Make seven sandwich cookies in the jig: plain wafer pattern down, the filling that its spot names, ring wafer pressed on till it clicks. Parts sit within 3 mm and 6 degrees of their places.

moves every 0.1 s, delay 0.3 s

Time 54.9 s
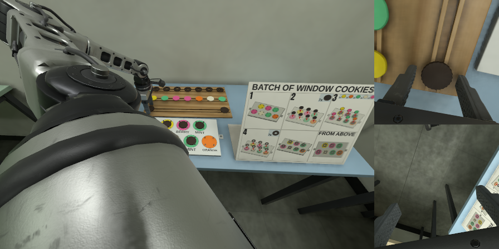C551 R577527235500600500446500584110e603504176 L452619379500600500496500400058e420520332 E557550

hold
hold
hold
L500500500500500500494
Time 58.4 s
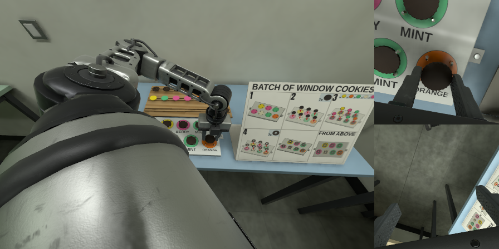C551 R577526235500600500446500584110e603504176 L525616328500600500600500496043e459542351 E557550

L500510499
L500508500
L500506500
L500504500
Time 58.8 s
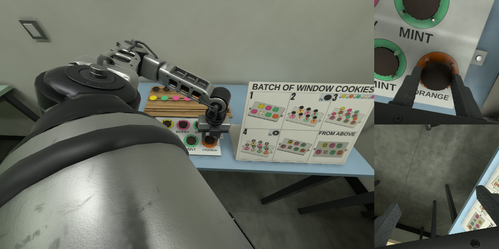C551 R577526235500600500446500584110e603504176 L525618328500600500600500496043e459542351 E557550

L500502500
hold
hold
L500501500500500500515
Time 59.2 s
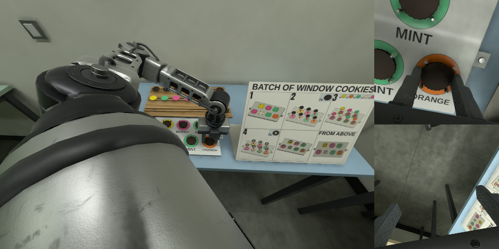C551 R577526235500600500446500584110e603504176 L525620328500600500600500496043e460544351 E557550

hold
hold
L499501500
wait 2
L499495501
L499489502500501500500
L501484506500508500500
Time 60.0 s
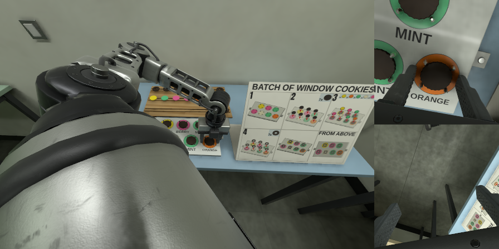C551 R577526235500600500446500584110e603504176 L525620328500600500600500496058e460544351 E557550

L502482511500515500500
L502484519500518500500
L503487524500519500500
L503491527500519500500
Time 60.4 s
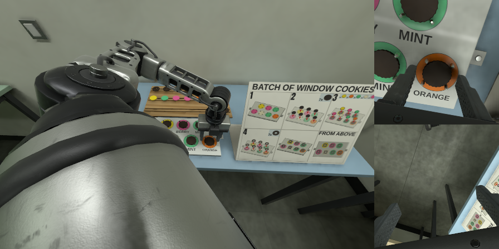C551 R577526235500600500446500584110e603504176 L525616330500600500600500490058e459542351 E557550

L504495530500518500500
L504498530500518500500
L504499530500519500500
L504500530500519500500
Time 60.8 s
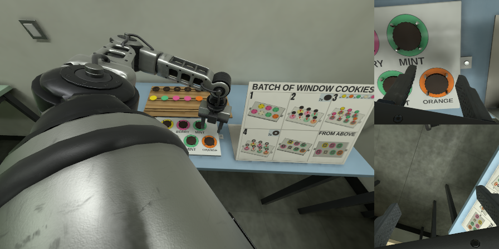C551 R577526235500600500446500584110e603504176 L526610339500600500593500463058e457539351 E557550

L504500529500519500500
L506500529500519500500
L509500529500519500500
L512500527501519500500
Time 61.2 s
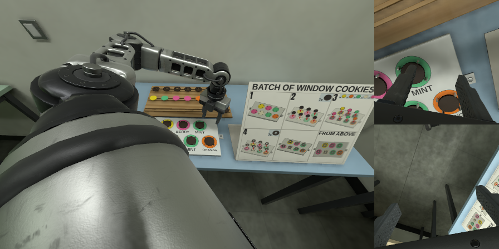C551 R577526235500600500446500584110e603504176 L528610353500600500579500439058e458538351 E557550

L515500525501518500500
L519500522500518499500e522501502
L523500518500519499500e527500502
L526500515501519500500
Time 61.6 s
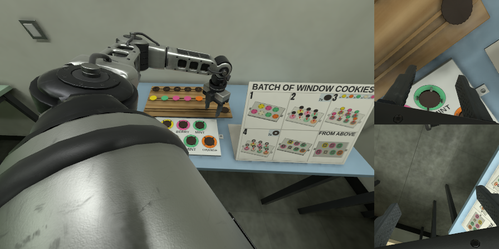C551 R577526235500600500446500584110e603504176 L532610365500600500558500419058e463539352 E557550

L526501511501519500500
L523503508501519500500
L519505507500518500500
L513507505500518500500
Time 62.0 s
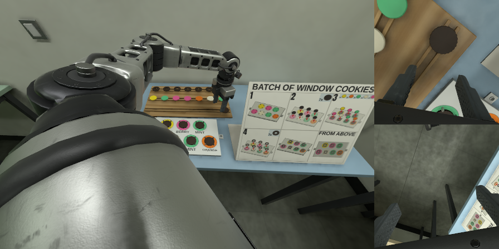C551 R577526235500600500446500584110e603504176 L541610373500600500533500406058e474540353 E557550

L508507503500517499500
L503505501501511499500
hold
hold
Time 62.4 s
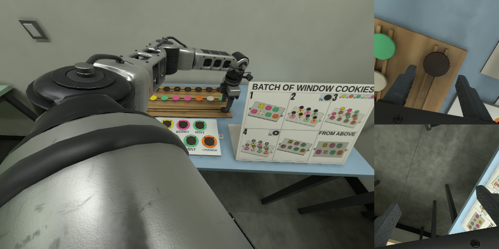C551 R577526235500600500446500584110e603504176 L550612376500600499505499400058e484542351 E557550

hold
L500507500
L500513500
L500513500
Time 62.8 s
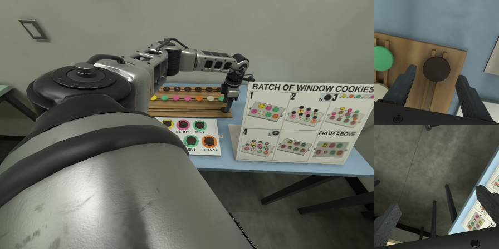C551 R577526235500600500446500584110e603504176 L551613377500600500495500400058e485542351 E557550

L500510501
L500506500
L500504500
L500502500
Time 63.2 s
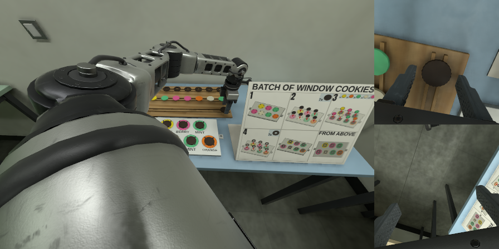C551 R577526235500600500446500584110e603504176 L551617377500600500496500400058e486544351 E557550

hold
L500500500500500500480
hold
hold
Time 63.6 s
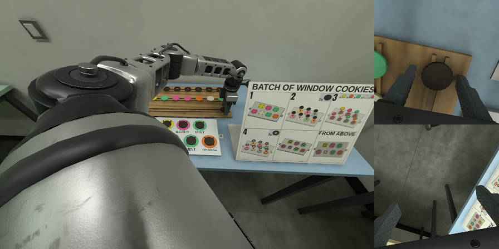C551 R577526235500600500446500584110e603504176 L551619377500600500496500400058e486545350 E557550

hold
hold
L500500500500500500494
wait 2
L496489497
L489478494
L475477488
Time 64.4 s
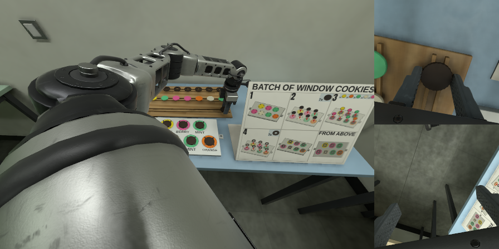C551 R577526235500600500446500584110e603504176 L551619377500600500496500400043e486545350 E557550

L463483481
L456491476
L454497475499500501500
L453500475
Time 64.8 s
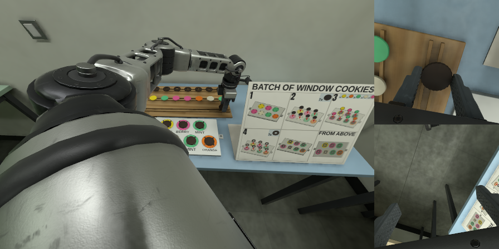C551 R577526235500600500446500584110e603504176 L545612374501600501496501400043e478541352 E557550

L453501475
L453501475
L453500475
L453500474
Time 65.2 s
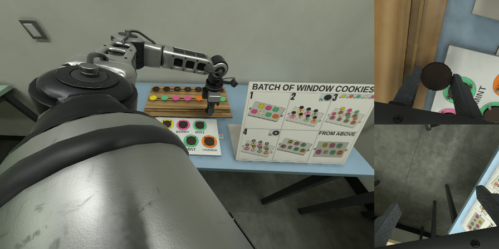C551 R577526235500600500446500584110e603504176 L525610364500600501496501400043e456537351 E557550

L454501475
L454501475
L454500475e464480473
L454500475
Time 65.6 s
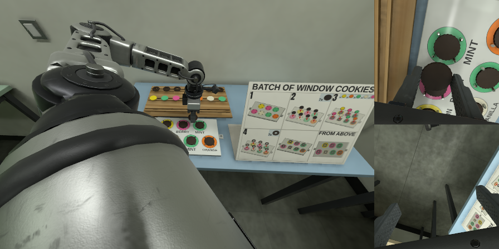C551 R577526235500600500446500584110e603504176 L505610352500600501496501400043e437530345 E557550

L454501475
L455504476
L459507478e479478470
L469512484e488488481
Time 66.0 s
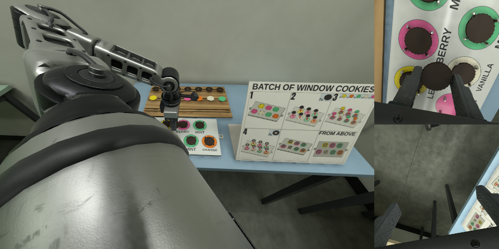C551 R577526235500600500446500584110e603504176 L485610342500600500496500400043e421520333 E557550

L481514490
L491510496
hold
hold
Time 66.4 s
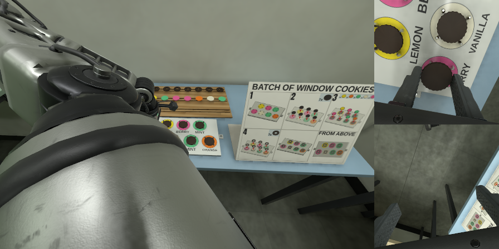C551 R577526235500600500446500584110e603504177 L467613332500600500496500400043e413512321 E557550

hold
L501505500
L501510499
L500510500
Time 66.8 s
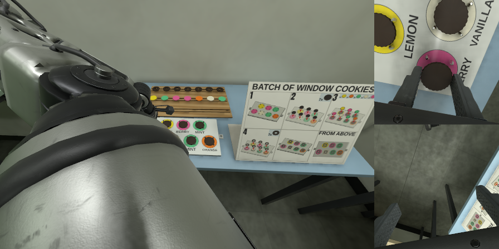C551 R577526235500600500446500584110e603504176 L465615331500600500496500400043e413512321 E557550

L500508500
L500506500
L500504500
hold
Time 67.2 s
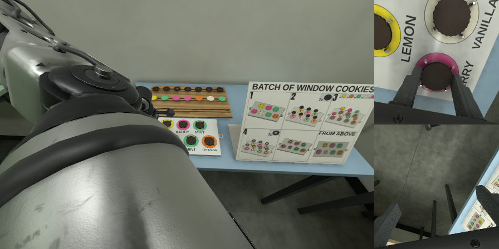C551 R577526235500600500446500584110e603504176 L465619331500600500496500400043e414513323 E557550

hold
L500501500500500500515
hold
hold
hold
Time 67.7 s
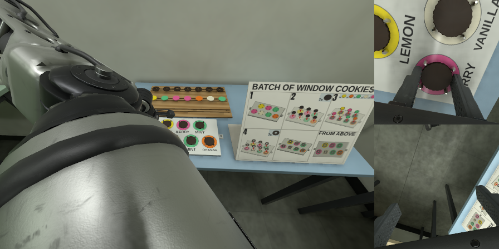C551 R577526235500600500446500584110e603504176 L465620331500600500496500400043e415514325 E557550

hold
hold
L502489502
L505477509
L513475524
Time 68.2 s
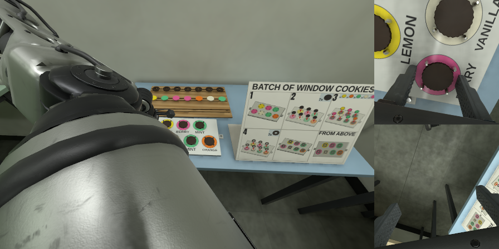C551 R577526235500600500446500584110e603504176 L465620331500600500496500400057e415514325 E557550

L520480538e505508509
L524489546e510517518
L525496549
L526500549
